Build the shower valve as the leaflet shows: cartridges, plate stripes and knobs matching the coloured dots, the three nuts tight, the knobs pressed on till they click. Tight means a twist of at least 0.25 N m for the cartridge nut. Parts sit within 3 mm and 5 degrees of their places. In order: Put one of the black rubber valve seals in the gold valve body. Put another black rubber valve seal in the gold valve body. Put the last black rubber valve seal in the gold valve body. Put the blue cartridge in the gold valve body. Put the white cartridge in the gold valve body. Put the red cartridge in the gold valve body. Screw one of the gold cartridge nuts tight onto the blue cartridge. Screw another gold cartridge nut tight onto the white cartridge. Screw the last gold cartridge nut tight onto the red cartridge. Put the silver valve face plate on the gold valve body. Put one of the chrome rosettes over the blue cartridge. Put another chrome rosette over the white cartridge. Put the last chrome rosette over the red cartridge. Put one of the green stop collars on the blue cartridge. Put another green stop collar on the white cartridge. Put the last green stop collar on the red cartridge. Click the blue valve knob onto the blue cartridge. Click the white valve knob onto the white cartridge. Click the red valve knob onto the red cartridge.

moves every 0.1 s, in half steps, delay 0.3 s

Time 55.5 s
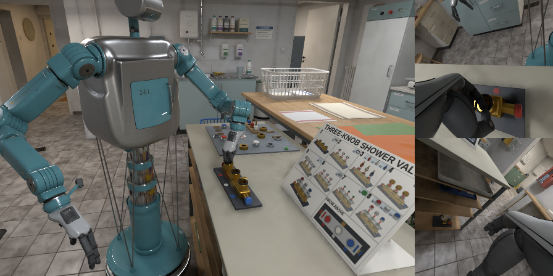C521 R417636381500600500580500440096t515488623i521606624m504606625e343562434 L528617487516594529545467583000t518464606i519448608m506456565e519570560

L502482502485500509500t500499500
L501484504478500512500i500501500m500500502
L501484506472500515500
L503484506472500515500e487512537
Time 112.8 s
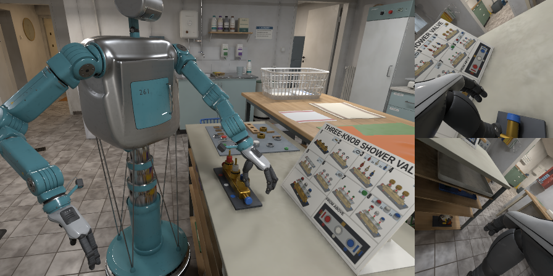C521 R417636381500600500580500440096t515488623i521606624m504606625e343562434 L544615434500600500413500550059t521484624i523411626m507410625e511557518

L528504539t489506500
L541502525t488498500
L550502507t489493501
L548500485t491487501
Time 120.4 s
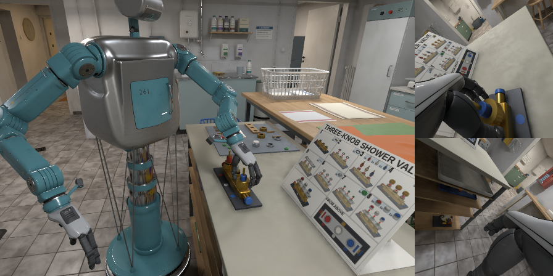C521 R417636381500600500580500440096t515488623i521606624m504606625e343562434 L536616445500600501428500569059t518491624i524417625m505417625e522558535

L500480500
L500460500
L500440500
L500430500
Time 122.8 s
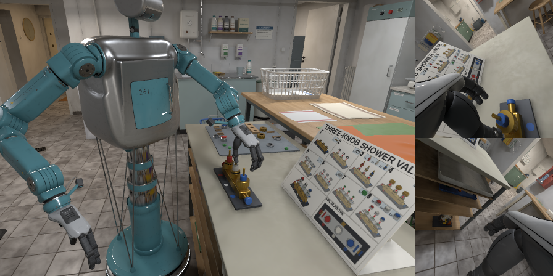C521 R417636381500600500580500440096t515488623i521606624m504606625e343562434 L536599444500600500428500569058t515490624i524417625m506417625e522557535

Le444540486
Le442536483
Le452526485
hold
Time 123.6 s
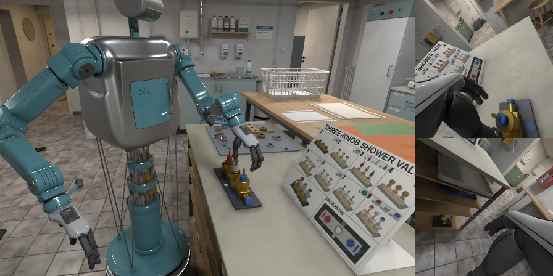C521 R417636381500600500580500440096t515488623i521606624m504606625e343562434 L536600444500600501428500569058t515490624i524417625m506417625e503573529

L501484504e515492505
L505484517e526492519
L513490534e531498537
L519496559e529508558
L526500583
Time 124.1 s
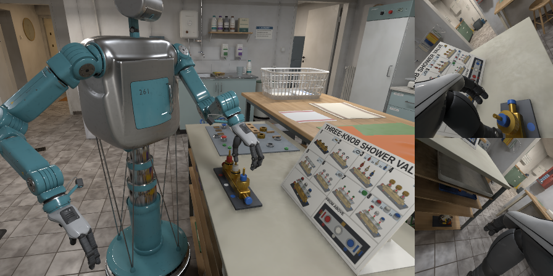C521 R417636381500600500580500440096t515488623i521606624m504606625e343562434 L536598445500600501428500569061t515491624i524415625m506415625e504572530

L531500598
L532502602
L532504604500500500500
L532504604
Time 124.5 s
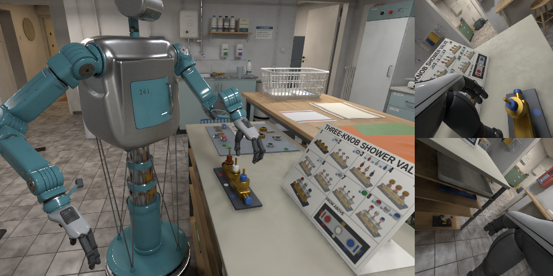C521 R417636381500600500580500440096t515488623i521606624m504606625e343562434 L539597454501600500428500569062t515492624i524415625m506415625e510573541

L534504605
L534504605
L532506604
L532506604
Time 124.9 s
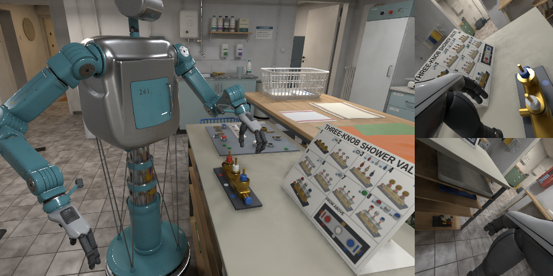C521 R417636381500600500580500440096t515488623i521606624m504606625e343562434 L546597478501600500428501569062t515492624i524415625m506415625e512576561

L534508603
L534508603
L534508603
L532508606
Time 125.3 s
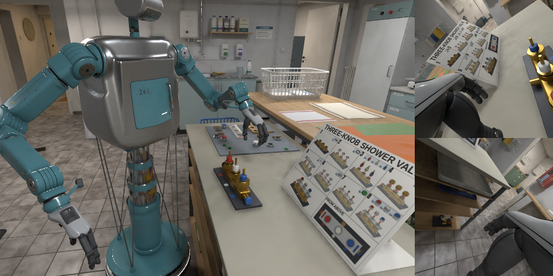C521 R417636381500600500580500440096t515488623i521606624m504606625e343562434 L553598501501600500428500569062t515492624i524415625m506415625e511574583

L532510606
L532510604
L534510603
L534512603
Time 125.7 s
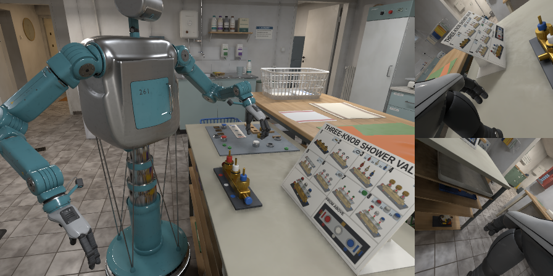C521 R417636381500600500580500440096t515488623i521606624m504606625e343562434 L560600523501600500428500569062t515492624i524415625m506415625e508566603

L532514604
L532516604
L534516603
L534518603
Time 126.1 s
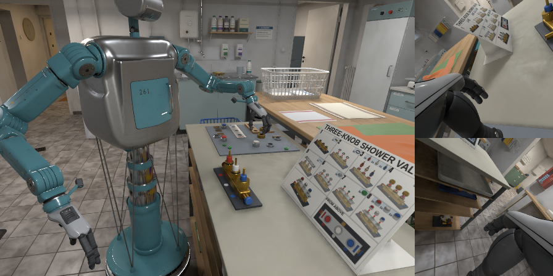C521 R417636381500600500580500440096t515488623i521606624m504606625e343562434 L567602545501600500428500570062t515492624i524415625m506415625e503555617

L532520604
L532524604500500500500
L532528602
L531532598
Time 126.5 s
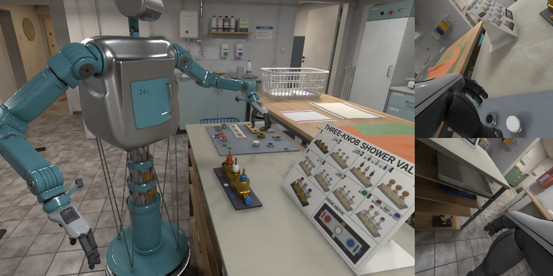C521 R417636381500600500580500440096t515488623i521606624m504606625e343562434 L574605567500600500428500570062t515492624i524415625m506415625e497550624

L526540583
L521546565
L511542539
L505530515
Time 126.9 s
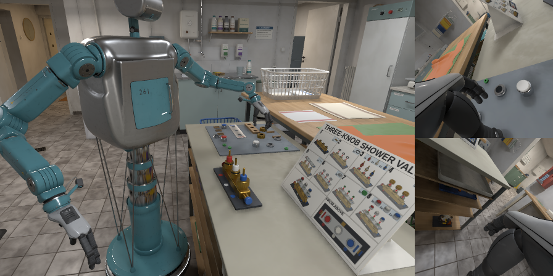C521 R417636381500600500580500440096t515488623i521606624m504606625e343562434 L580611589500600499428501570062t515492624i524415625m506415625e496551624

L500516502
L500506500
hold
hold
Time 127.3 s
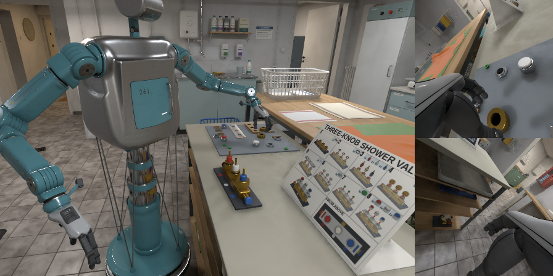C521 R417636381500600500580500440096t515488623i521606624m504606625e343562434 L583619598500600499428501570062t515492624i524415625m506415625e499554620

L502508500
L504518501
L505530503
L505538503
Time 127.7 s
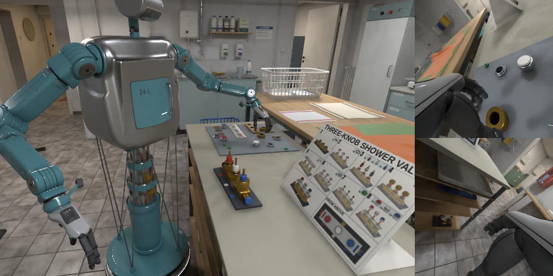C521 R417636381500600500580500440096t515488623i521606624m504606625e343562434 L583620598500600500428500570062t515492624i524415625m506415625e499555620

L502534502
L502524500
hold
L500504500
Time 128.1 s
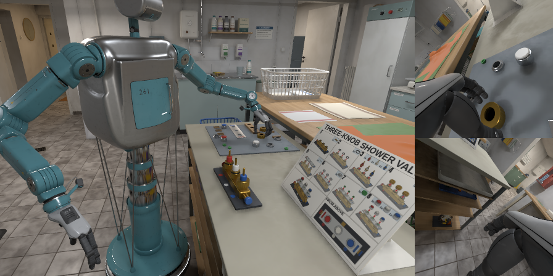C521 R417636381500600500580500440096t515488623i521606624m504606625e343562434 L584627598500600500428500570062t515492624i524415625m506415625e500558617

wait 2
L500500500t500495500i500505500m500505500
hold
Lt500495500i500505500m500505500
Lt500496500i500505500m500505500
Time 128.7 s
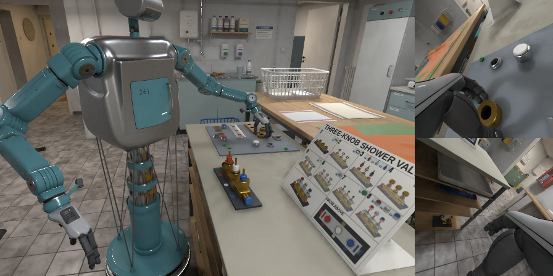C521 R417636381500600500580500440096t515488623i521606624m504606625e343562434 L584629599500600500428500570062t515492624i524415625m506415625e501559615

Lt500496500i500505500m500505500
Lt500496500i500505500m500505500
Lt500496500i500505500m500505500
Lt500501500i500505500m500505500
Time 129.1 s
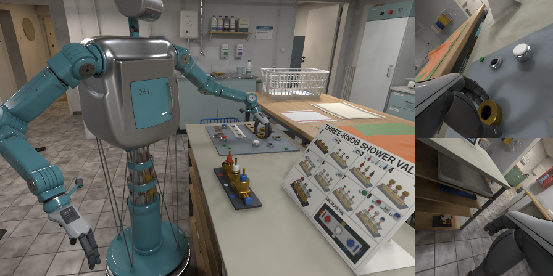C521 R417636381500600500580500440096t515488623i521606624m504606625e343562434 L584629599500600500428500570048t515486624i524422625m506422625e501559615

Lt500498500i500501500m500501500
Lt500491499i499503499m500502499
Lt501484498i499505499m500504499
Lt501483497i499507499m500506498
L500494500t501483497i499509499m500508498
L500482500
L499462494
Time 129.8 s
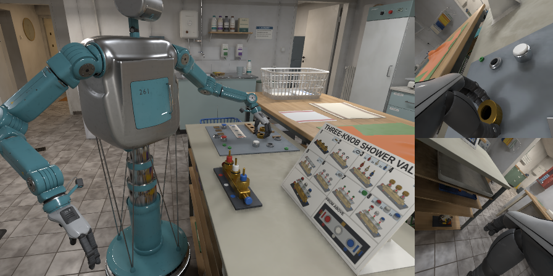C521 R417636381500600500580500440096t515488623i521606624m504606625e343562434 L584629599500600500428500570042t515483624i524426625m506427625e501559615

L492440481500498502500i499509498
L482428457
L472434430500496500500
L465446413
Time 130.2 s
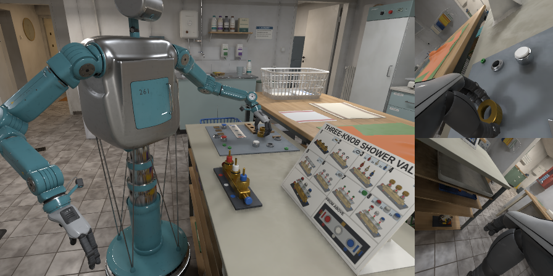C521 R418636381500600500580500440096t515488623i521606624m504606625e343562434 L584625598500600500428500569041t515482624i524427626m506427625e500557617

L462454405498496500500
L461460402498496500500
L461468400498496500500
L460472398500496502500
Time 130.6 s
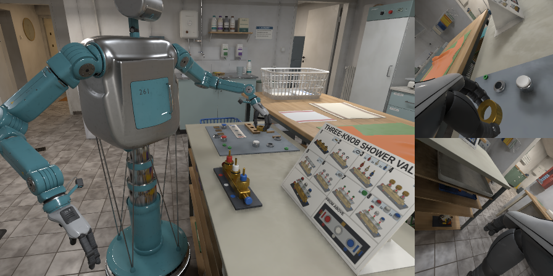C521 R417636381500600500580500440096t515488623i521606624m504606625e343562434 L580613588500600501427500568040t515482624i524427625m506427625e496551624

L460476398500494502500
L460478398498494500500
L458480398498496500500
L458480396498496500500
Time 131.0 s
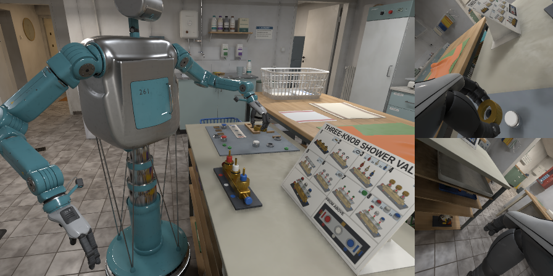C521 R417636381500600500580500440096t515488623i521606624m504606625e343562434 L570605564500600501424500566040t515482624i524427625m506427625e496551624

L460482396498496500500
L460484396498496500500
L458486396500496500500
L458486396500496500500
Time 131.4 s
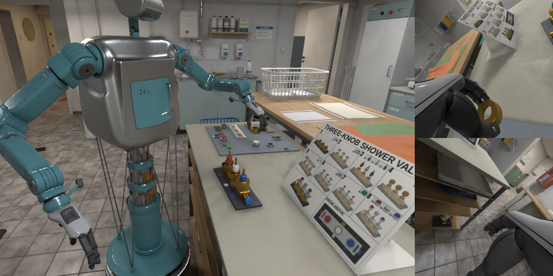C521 R417636381500600500580500440096t515488623i521606624m504606625e343562434 L563601545500600501422500563040t515482624i524427625m506427625e502555617

L458488396498496500500
L458488396498496500500
L458490396500496500500
L458490396500496500500
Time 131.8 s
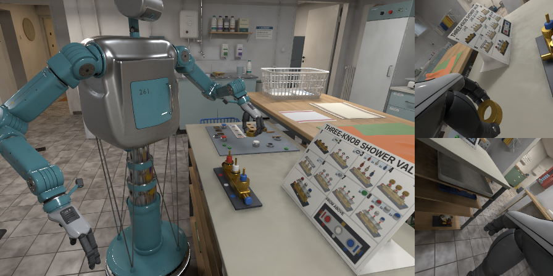C521 R417636381500600500580500440096t515488623i521606624m504606625e343562434 L553597520500600501420500560040t515482624i524427625m506427625e509566601

L458492396500496500500t502483497
L458492396498496500500
L458494396498496500500
L461496400500496500500
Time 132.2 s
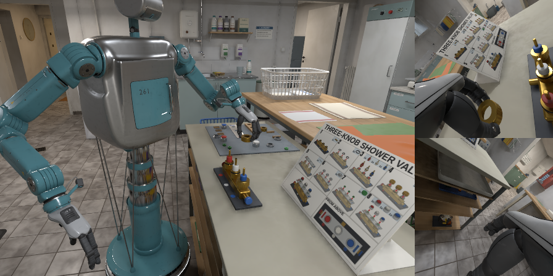C521 R417636381500600500580500440096t515488623i521606624m504606625e343562434 L544595498500600500418500557040t515482624i524427625m506427625e511575578

L462498407500496500500
L469502424e493490430
L478508447e506484458
L489522472500498500500e508490486
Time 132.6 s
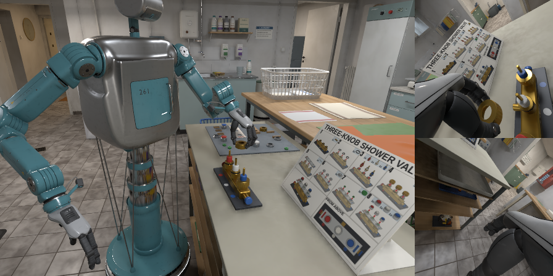C521 R417636381500600500580500440096t515488623i521606624m504606625e343562434 L536594476500600500416500554040t515482624i524427625m506427625e510577555

L496542489
L500548498498500500500
L500542502
L500526502
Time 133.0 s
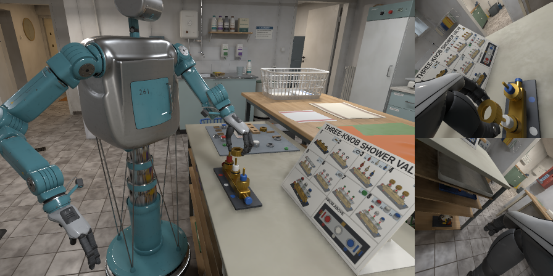C521 R417636381500600500580500440096t515488623i521606624m504606625e343562434 L531596464500600500415500553040t515482624i524427625m506427625e510575545

hold
L500502500
hold
hold
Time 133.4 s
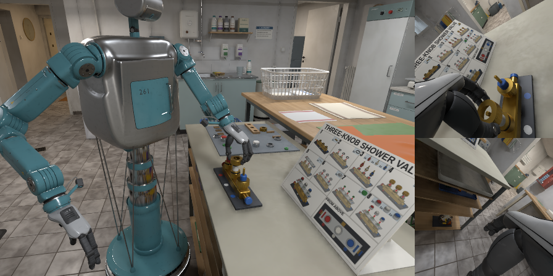C521 R417636381500600500580500440096t515488623i521606624m504606625e343562434 L531605464500600500415500553040t515482624i524427625m506427625e508577547

L498500500
L496500501
L496504503
L498508502
L500510500
L500510500
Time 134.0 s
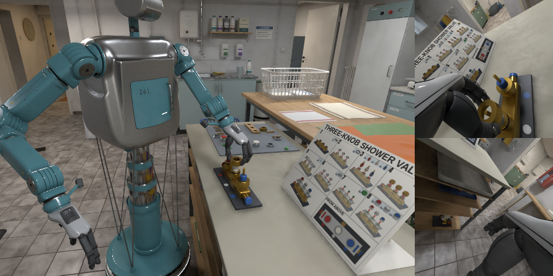C521 R417636381500600500580500440096t515488623i521606624m504606625e343562434 L531605464500600500415500553040t515482624i524427625m506427625e507577548

L498510500
L500512500
L500512500
L500512500
